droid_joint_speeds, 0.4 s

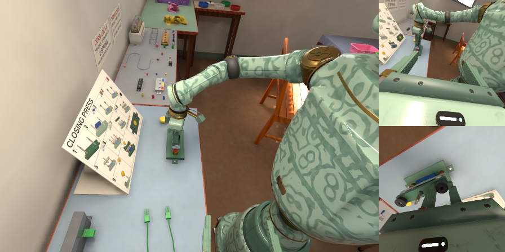R joints 61 44 -66 97 103 -113 96, 472 -240 122, 0 0 -100, 19 98 0, 29. L joints 18 37 0 114 154 -107 162, 358 172 315, -14 -97 -18, -99 12 10, 110. Torso joints 378. Base. Camera 503 326 738, -9 -71 -70, -99 4 10

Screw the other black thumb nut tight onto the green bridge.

[0.09, 0.03, -0.12, 0.01, 0.02, 0.09, 1.77, 0.60, 0.00, 0.00, 0.00, 0.01, 0.00, 0.00, 0.00, 0.00, -0.002, 0.000, 0.000, 0.000]
